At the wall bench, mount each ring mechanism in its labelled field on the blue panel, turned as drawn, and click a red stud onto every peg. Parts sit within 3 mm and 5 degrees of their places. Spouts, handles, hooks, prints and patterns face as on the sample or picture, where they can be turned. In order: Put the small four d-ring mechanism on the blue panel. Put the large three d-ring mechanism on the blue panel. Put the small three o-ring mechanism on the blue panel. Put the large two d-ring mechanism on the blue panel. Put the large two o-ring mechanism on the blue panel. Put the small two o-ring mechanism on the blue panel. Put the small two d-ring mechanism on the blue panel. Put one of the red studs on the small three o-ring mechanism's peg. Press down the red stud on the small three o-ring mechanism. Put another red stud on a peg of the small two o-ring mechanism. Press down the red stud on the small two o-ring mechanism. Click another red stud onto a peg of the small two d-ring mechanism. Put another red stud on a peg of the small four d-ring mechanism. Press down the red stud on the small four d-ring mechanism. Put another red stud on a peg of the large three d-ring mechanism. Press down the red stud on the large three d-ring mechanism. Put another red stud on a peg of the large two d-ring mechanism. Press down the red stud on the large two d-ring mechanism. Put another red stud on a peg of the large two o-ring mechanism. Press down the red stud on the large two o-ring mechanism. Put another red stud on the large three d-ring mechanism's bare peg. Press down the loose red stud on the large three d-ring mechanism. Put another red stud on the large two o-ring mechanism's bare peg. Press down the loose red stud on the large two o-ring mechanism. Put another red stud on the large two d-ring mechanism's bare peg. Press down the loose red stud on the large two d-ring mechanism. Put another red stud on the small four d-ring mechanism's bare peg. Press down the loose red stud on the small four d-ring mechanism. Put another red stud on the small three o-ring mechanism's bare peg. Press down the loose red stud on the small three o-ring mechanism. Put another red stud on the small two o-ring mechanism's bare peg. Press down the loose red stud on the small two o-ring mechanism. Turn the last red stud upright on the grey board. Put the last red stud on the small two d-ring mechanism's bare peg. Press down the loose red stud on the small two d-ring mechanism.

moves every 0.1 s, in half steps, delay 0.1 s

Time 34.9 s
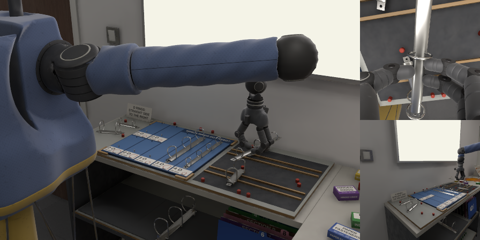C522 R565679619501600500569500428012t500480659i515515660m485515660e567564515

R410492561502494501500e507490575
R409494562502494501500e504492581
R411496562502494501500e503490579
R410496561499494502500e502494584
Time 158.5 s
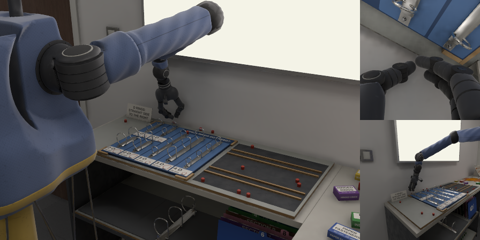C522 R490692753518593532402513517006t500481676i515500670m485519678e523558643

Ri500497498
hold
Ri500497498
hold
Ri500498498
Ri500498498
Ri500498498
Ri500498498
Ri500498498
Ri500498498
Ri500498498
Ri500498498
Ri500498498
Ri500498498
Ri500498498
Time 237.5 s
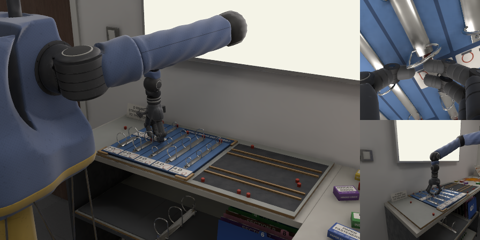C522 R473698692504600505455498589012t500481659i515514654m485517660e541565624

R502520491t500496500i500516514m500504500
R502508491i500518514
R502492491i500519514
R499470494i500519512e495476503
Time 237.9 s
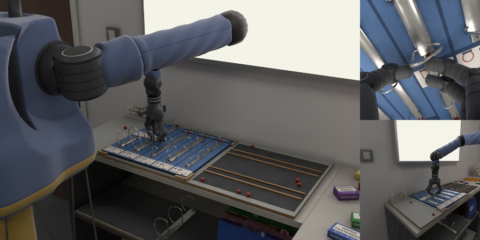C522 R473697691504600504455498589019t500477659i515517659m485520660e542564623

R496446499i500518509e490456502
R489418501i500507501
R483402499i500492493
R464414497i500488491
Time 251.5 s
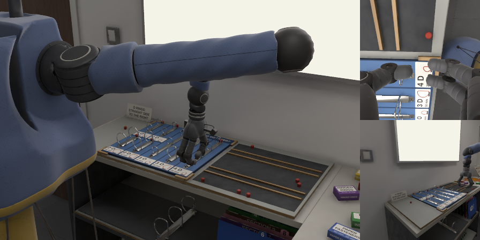C522 R512688615495600505442501418023t500477658i515522660m485522660e568563527

R525536459500472500500e493550438
R516534474500482500500e495546458
R504526488e498524483
R498514496
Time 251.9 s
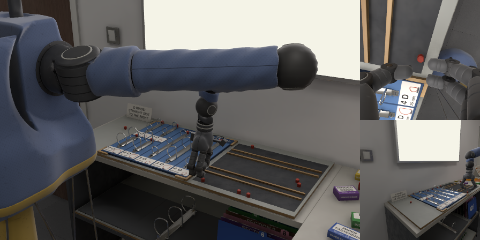C522 R518696607493600503458500409023t500477658i515522660m485522660e567571514

hold
hold
R497504500t500502500i500496500m500496500
R497512500t500503500i500495500m500495500
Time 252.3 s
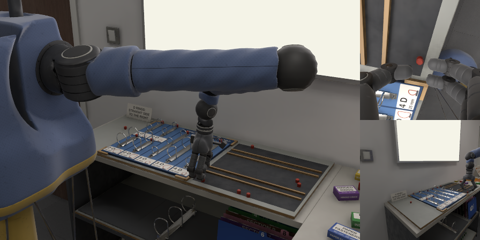C522 R517697606494600504458501409022t500477658i515522660m485522660e567571514

R497516500t500503500i500495500m500495500
R497516500t500504500i500495500m500495500
R497512500t500504500i500495500m500495500
R497506500t500504500i500495500m500495500
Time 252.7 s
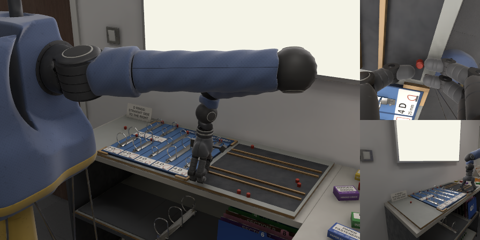C522 R517701606494600503458500409012t500481659i515515660m485515660e567573515

Rt500504500i500495500m500495500
Rt500504500i500495500m500495500
Rt500499500i500500499m500495500
Rt500503498i500497498m500499499
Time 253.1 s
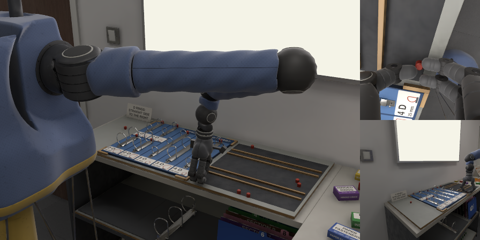C522 R517702607494600503458501409005t500484660i515512661m485509660e568573516

Rt500506495i500494496m500498497
Rt500509495i500492496m500496497
hold
Rt500509495i500490495
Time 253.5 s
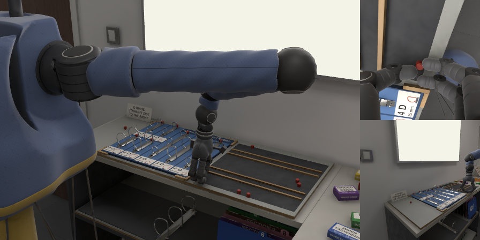C522 R517702607494600503458501409002t500484658i515513661m485506657e568573516

R496496502t500509495i500489495m500498499
R489486507500498500500
R481472518500492500500i500488494
R464460535498480499500
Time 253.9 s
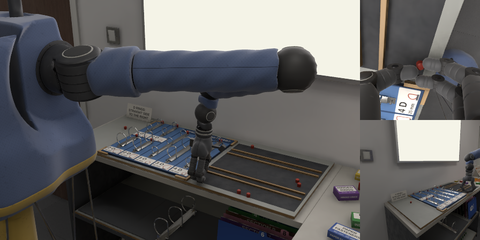C522 R516700608494600503459500409000t500486658i515514662m485503656e568573517

R451454548498470499500e508470576
R445454556500464500500e504464588
R442456556500462500500e500464592
R441458558500462500500
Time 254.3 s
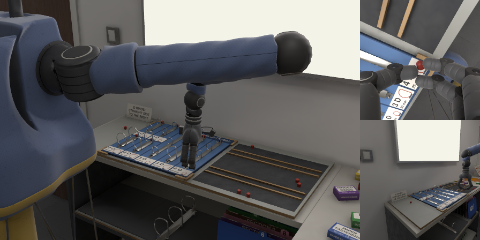C522 R506691618494600502481500402000t500486658i515513662m485503656e569566533

R441460558500462500500t500509496i500486493m500499500
R440462559500462500500
R440470559499464502500e487474592
R445492556499466502500e485486588
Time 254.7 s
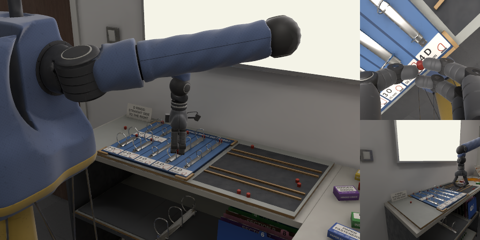C522 R493683631494600499510500401000t500486659i515514662m485503656e567559556

R451518548502468501500e484506580
R465542531502468501500
R479556519502472501500
R489550507500484500500
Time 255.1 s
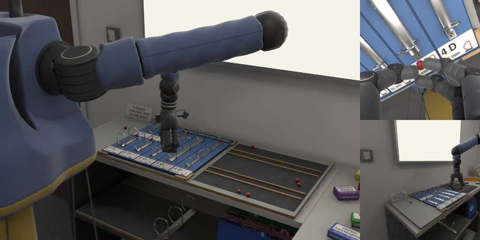C522 R485689640494600497535500406000t500486659i515514662m485502656e564559576

R496534502501494498500
R496516499
hold
hold
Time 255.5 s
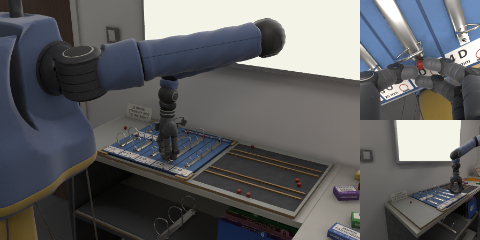C522 R484696641494600497539500408000t500486659i515514662m485502656e563565580

hold
R498498499t500508495i500486491
R498500499
R498502499
R497504500
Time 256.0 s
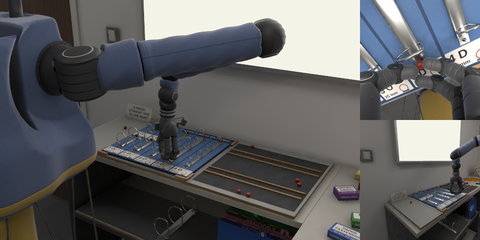C522 R484696641494600498539500408000t500486659i515513662m485502656e563565580

R497506500
R497506500
R497506500
R497504500
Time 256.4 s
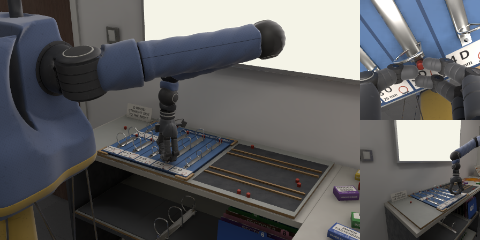C522 R484697641494600497539500408000t500486659i515513662m485502656e563566581

hold
hold
Rt500504498i500492496
R497496500t500501500i500499500
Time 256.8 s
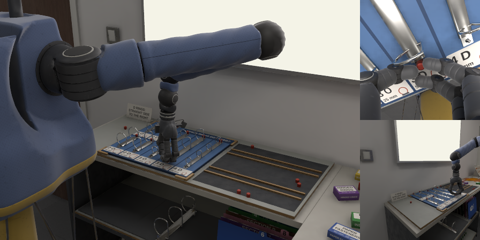C522 R484698641494600498539500408000t500486659i515513662m485502656e563567581

R497490500t500498500i500502500m500502500
R496486499t500497500i500503500m500503500
R489486504t500495500i500505500m500506501e498486506
R482488509t500495499i500505499m500512502e493492515
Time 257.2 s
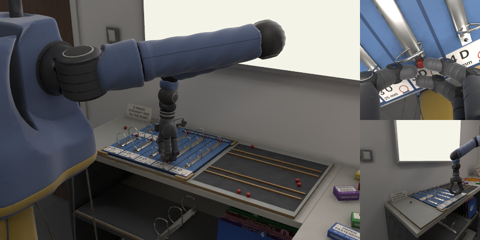C522 R484697641494600498539500408004t500483660i515515662m485504656e563566581

R477494515t500497499i500503499m500511503e492500522
R479500514t500499499m500508502
R485502509i500500499m500504502
R493510499
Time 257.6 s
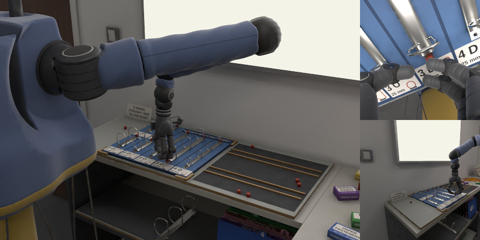C522 R480696644494600497539500408015t500480658i515519661m485516659e561565586

R498510499
R498512499i500500501m500501500
R498514499
R497516500
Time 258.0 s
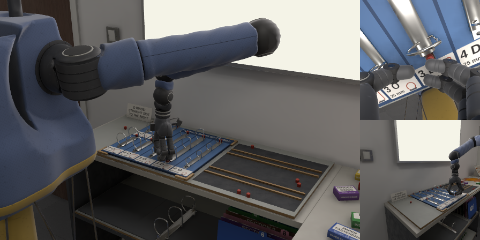C522 R479697644495600497539500408015t500480658i515517657m485517660e561566587

R497520500i500502505
R497522500i500502506
R497522500i500503508
R496524502i500504509
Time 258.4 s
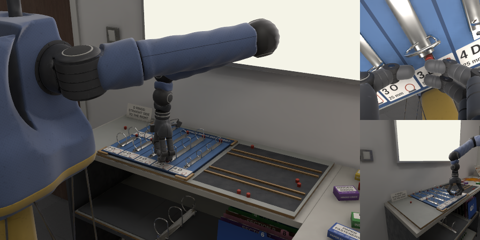C522 R480698643496600497539499408014t500480658i515516654m485518660e561567588

Ri500505511
R496522502i500505512
Ri500506513
Ri500507514
R495520503t500497500i500512515m500504500
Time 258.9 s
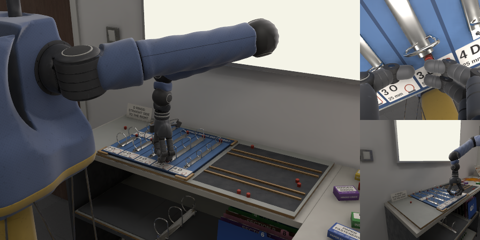C522 R480699643497600497538498408014t500480658i515515654m485518660e560567589

R496508505i500514515
R497492503i500515514
R501472498501500506500i500515512e509486466
R509450489e512468453
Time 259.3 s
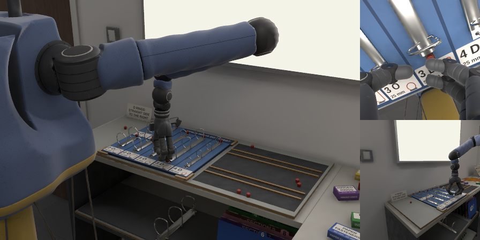C522 R479696644496600497539499408020t500477658i515518662m485521660e560565589

R525438472500506503500i500507502e519464425
R541442456500510503500i500494493e524470401
R559468442502512501500i500491491e528490379
R572490432500514500500i500493493e528506366
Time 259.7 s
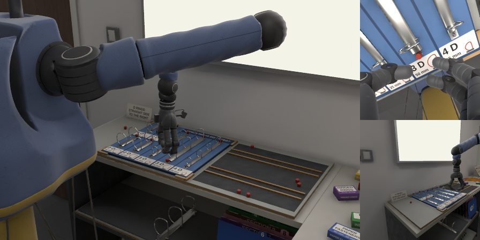C522 R485686639494600498535500406026t500477658i515529667m485521660e564558574

R579506427497514500500e525520361
R579514428498514499500e515526366
R579516428498514499500e508526365
R577516426498514499500e501526365
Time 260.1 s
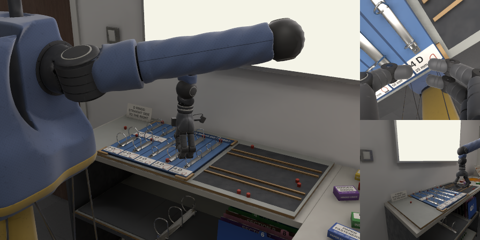C522 R503686624493600499525500403022t500477658i515522661m485522660e568561545

R579516428501514498500e491532364
R579516428501514498500e485530369
R579514428498514499500
R579514428498514499500
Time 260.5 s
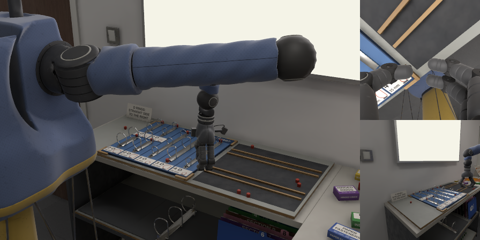C522 R521690607493600500514501401022t500477658i515522661m485522660e567567515

R578516429498514499500
R574516431500514497500
R563514441500512497500
R553512450498510499500
